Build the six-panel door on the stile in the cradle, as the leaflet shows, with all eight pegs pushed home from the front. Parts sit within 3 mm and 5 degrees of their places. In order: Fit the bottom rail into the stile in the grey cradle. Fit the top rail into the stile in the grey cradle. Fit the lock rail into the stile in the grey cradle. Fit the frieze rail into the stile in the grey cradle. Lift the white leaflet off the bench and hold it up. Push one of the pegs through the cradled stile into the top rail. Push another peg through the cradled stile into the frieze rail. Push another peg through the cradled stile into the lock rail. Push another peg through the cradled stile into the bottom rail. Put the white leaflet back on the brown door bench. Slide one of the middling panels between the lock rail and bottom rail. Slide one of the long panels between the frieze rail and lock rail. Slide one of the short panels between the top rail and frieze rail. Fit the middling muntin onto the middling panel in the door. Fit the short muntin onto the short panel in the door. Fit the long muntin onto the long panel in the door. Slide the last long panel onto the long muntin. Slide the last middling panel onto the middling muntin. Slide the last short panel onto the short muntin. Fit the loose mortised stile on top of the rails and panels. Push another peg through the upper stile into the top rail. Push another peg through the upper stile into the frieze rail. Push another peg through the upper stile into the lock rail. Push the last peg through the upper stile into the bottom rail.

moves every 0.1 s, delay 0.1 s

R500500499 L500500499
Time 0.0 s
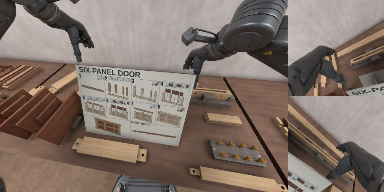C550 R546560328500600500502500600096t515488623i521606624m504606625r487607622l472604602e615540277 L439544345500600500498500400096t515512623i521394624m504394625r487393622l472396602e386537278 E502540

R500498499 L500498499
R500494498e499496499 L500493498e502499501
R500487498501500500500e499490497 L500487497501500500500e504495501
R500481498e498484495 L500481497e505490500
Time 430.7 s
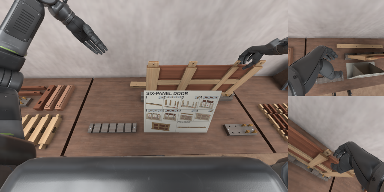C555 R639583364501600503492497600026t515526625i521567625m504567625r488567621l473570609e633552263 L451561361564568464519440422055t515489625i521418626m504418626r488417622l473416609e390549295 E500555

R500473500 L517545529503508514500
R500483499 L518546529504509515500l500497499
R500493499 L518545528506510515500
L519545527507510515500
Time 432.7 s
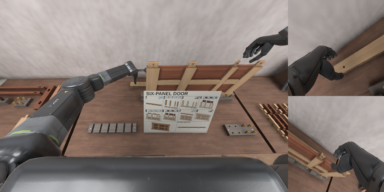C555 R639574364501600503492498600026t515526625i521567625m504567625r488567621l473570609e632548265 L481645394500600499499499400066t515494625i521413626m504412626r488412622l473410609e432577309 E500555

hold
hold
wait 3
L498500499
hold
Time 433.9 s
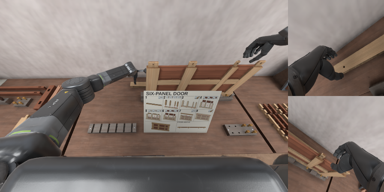C555 R639574364501600503492498600026t515526625i521567625m504567625r488567621l473570609e632548265 L480647393500600500499500400066t515494625i521413626m504412626r488412622l473410609e432578309 E500555

L499532500
L499529499
L499521499
L499512499
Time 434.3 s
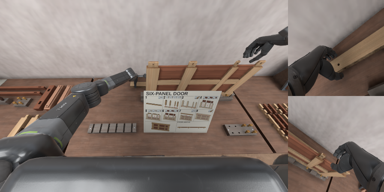C555 R639574364501600503492498600026t515526625i521567625m504567625r488567621l473570609e632548265 L480659393500600499499499400066t515494625i521413626m504412626r488412622l473410609e437583307 E500555

hold
L499502500
hold
L499501499t500496500i500502500m500505500r500504500l500506500
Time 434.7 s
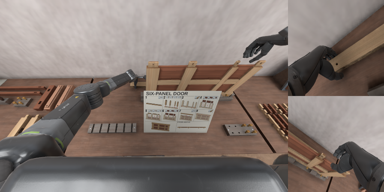C555 R639574364501600503492498600026t515526625i521567625m504567625r488567621l473570609e632548265 L480661394500600499499499400066t515494625i521413626m504412626r488412622l473410609e439585307 E500555

hold
Lt500496500m500505500r500504500l500505500
Lt500496500i500502500m500505500r500505500l500506500
Lt500496500m500505500r500505500l500506500
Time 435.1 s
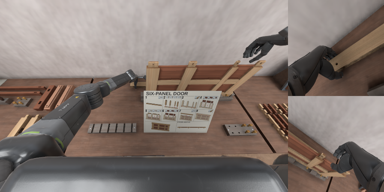C555 R639574364501600503492498600026t515526625i521567625m504567625r488567621l473570609e632548265 L480661394500600499499499400059t515490625i521415626m504418626r488416622l473417609e440585307 E500555

Li500502500m500505500r500505500l500506500
Lt500496500i500502500m500505500r500505500l499505500
Lt500496500i500503500m499500500r500505500l500506500
Lt500496500r500505500l500506500
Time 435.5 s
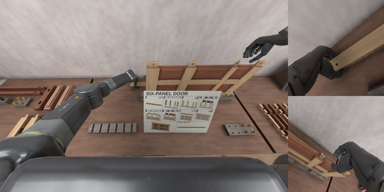C555 R639574364501600503492498600026t515526625i521567625m504567625r488567621l473570609e632548265 L480661394500600499499499400051t515486625i521417626m504423626r488423622l472425609e440585307 E500555

Lt500501500i500504500r500506500l500501500
Li500505500r500500499l500499500
Li500505499
Li500507500
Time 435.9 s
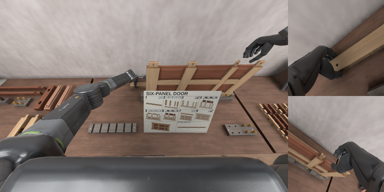C555 R639574364501600503492498600026t515526625i521567625m504567625r488567621l473570609e632548265 L480661394500600499499499400051t515488625i521422626m503421626r488425622l473426609e439585307 E500555

Li500506500
Lt500497500i500501500m501501500
Lt501481497i500507498m501505499r500501500l500501500
Lt503465491i500515496m500510497r500503500l500502500
Lt504457486i499523494m500511497r500505499l500503500
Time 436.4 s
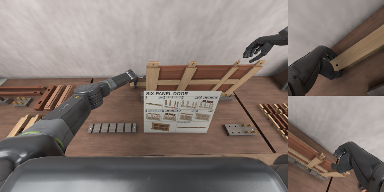C555 R639574364501600503492498600026t515526625i521567625m504567625r488567621l473570609e632548265 L480661394500600499499499400046t515486625i521425626m504423625r488425621l473426609e439585307 E500555

Li499523493r500506499
Lt504459486i499526493m500512497l500504500
Lr501506499
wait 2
L495499499
L489499500
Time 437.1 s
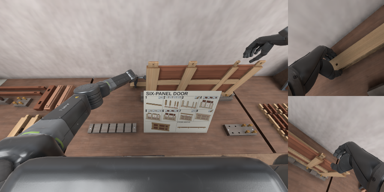C555 R639574364501600503492498600026t515526625i521567625m504567625r488567621l473570609e632548265 L480661393500600499498499400042t515483624i521426626m504425625r488425621l472426609e439585307 E500555

L479499500
L472499500
L464499500e473496498
L460499500
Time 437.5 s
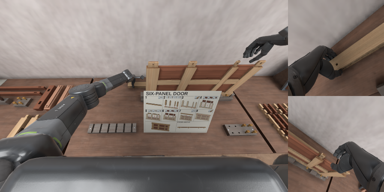C555 R639574364501600503492498600026t515526625i521567625m504567625r488567621l473570609e632548265 L475661393500600499498499400042t516482624i521425626m504425625r488425621l472427609e433585306 E500555

L458499501
L458500500t502459485i499526492r500506499l501503500
L458499500
L458500500
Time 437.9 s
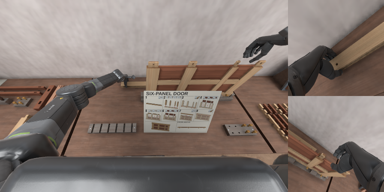C555 R639574364501600503492498600026t515526625i521567625m504567625r488567621l473570609e632548265 L459661394500600499499499400042t516482624i521425626m504425625r488425621l472427609e422584304 E500555

L458499500
L458499500e481495495
L458499500e482494495
L459499501t500459486m501512497
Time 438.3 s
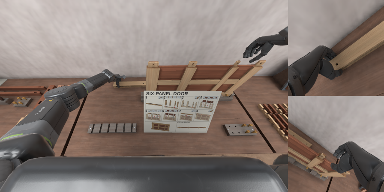C555 R639574364501600503492498600026t515526625i521567625m504567625r488567621l473570609e632548265 L440661394500600499499499400042t516482624i520425626m503425625r487426621l472427609e414583301 E500555

L458500500
L459500500
L462500500
L467499500
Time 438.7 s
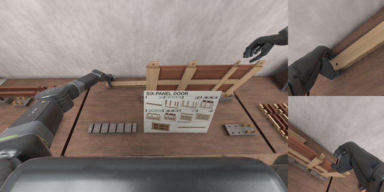C555 R639573364501600503492498600026t515526625i521567625m504567625r488567621l473570609e632548265 L423661394500600499499499400042t516482624i520425626m504425625r487426621l472427609e409582299 E500555

L477499499
L486500499
L493500500
hold
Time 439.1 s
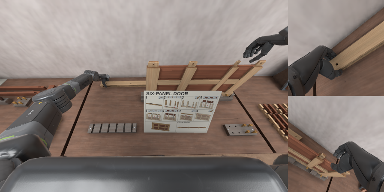C555 R639573364501600503492498600026t515526625i521567625m504567625r488567621l473570609e632548265 L414661394501600499499499400042t516482624i520425626m504425625r487426621l472427609e407583298 E500555

hold
Lt499459485
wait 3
L501499499
hold
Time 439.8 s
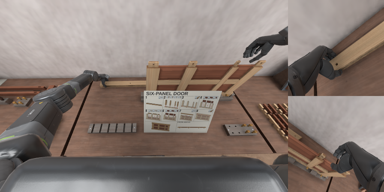C555 R639573364501600503492498600026t515526625i521567625m504567625r488567621l473570609e632548265 L413661394500600499499499400042t516482624i520425626m504425625r487426621l472427609e408583298 E500555

hold
L500499499
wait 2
Lt498478495i501514497m501506498r500503500l500501500
Lt499500500i500501500m500501500r500501500l500501500
Lt500501500i500499500m500499500r500499500l500499500
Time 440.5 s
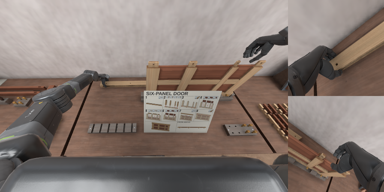C555 R639573364501600503492498600026t515526625i521567625m504567625r488567621l473570609e632548265 L413661394500600499499499400042t516483624i520425626m504425625r487425621l472427609e407583298 E500555

Lt500501500i499498500m500498500r500498500l500498500
Li500498500m500497500r500497500l500497500
Lt500501500i500498500m500497500r500497500l500496500
Lt500507500i500492500m500493500r500492500l501491500
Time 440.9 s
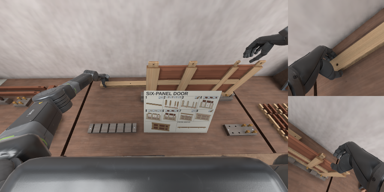C555 R639573364501600503492498600026t515526625i521567625m504567625r488567621l473570609e632548265 L413660394500600499499499400049t515486624i520422626m504422626r487423622l472425609e407583298 E500555

Lt500512500i501488500m500488500r500487500l500485499
Lt500508500i501491500m500492500r500491500
Lt500503500i501497500
hold
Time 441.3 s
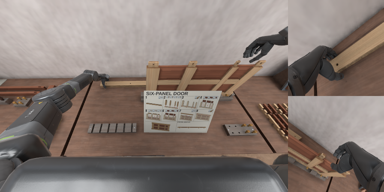C555 R639573364501600503492498600026t515526625i521567625m504567625r488567621l473570609e632548265 L413660394500600499499499400068t515495624i521412626m504412626r487411622l472409608e407583298 E500555

Lt500499500
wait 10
L499501499
hold
hold
hold
L499488499
L500474500t500499500m500501500r500501500l500501501
L502460500t500496500e477477496
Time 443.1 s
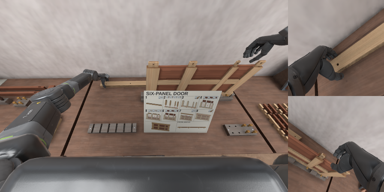C555 R639574364501600503492498600026t515526625i521567625m504567625r488567621l473570609e632548265 L413657394500600499499499400068t515495624i521412626m504412626r487411622l472409608e406582298 E500555

L509457499501501498500t500490500i500503500m500503500e478476496
L525466498501505494500t500499500i500499500m500501500
L542481498501509490500t500503500i500500499m500499500
L552493498501509490500m500499500
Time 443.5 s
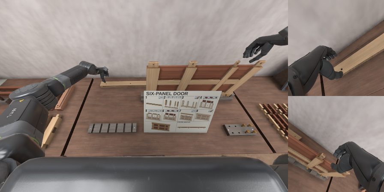C555 R639574364501600503492497600026t515526625i521567625m504567625r488567621l473570609e632548265 L420643394505600500495501400062t515490625i521412626m504414626r487412622l472410609e398574296 E500555

L555498499501507492500i500501500
L555499499501503495500
L554499499e518500511
L555497500500498501500e523497514
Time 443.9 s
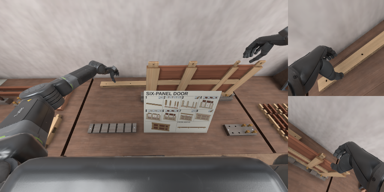C555 R639574364501600503492498600026t515526625i521567625m504567625r488567621l473570609e632548265 L443641394515599501487503401065t515493625i521413626m504413626r487412622l472410609e402576298 E500555

L555495501500496504500e529496517
L557493501499493506500
L555491501499491508500
L556490502499491509500
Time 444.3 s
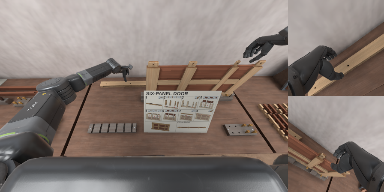C555 R639574364501600503492498600026t515526625i521567625m504567625r488567621l473570609e632548265 L465639395509600501494501400065t515493625i521413626m504413626r487412622l472410609e414575305 E500555

L552493502499492508500
L536511501499495505500
L515528500
L501526499e513509498
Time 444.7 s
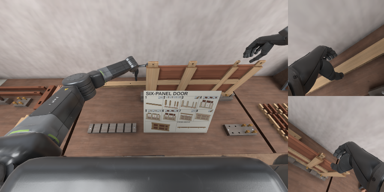C555 R639574364501600503492498600026t515526625i521567625m504567625r488567621l473570609e632548265 L482638396500600500503500400065t515493625i521413626m504413626r487412622l472410609e434574311 E500555

L499511499
hold
hold
hold
